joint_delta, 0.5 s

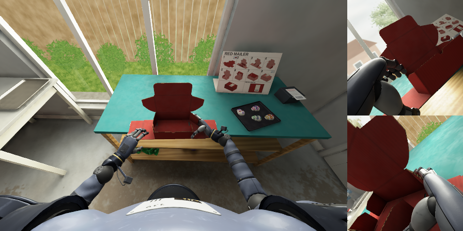R joints 3 16 -10 78 111 -47 -14, 505 -91 849, 0 100 -9, 100 0 0, 96, tips 15 -36 106, 21 130 107, 4 130 108, -13 131 104, -28 120 89. L joints -31 36 -12 122 -53 3 76, 389 162 877, 61 -37 -70, -62 34 -71, 78, tips 15 -1 124, 21 -93 125, 4 -93 125, -12 -94 122, -27 -91 108. Torso joints 746. Base. Head 0 53. Camera 117 2 1450, 61 0 -79, 0 -100 0

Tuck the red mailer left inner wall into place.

R517479510434530465472500t496503502i500497501m500500500l496500500 L488182732248688885127499t500500500i500500500m500500500r500500500l499497498 T499 B500500500
